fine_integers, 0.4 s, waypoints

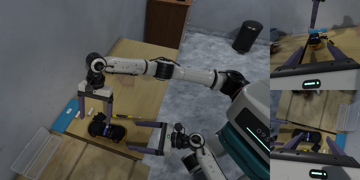R 650 -368 126, 24 24 -94, 77 -63 3, 106. L 513 -259 58, 75 -61 -25, -63 -77 0, 108. Camera 668 66 778, -28 -59 -75, -91 42 1
65010,-36787,12587,-26896,-12881,-4971,10600,51264,-25878,5764,20767,-7396,16017,10800

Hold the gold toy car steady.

65065,-36882,11455,-26900,-12876,-4963,10600,52788,-27077,4925,20913,-7371,16004,10500
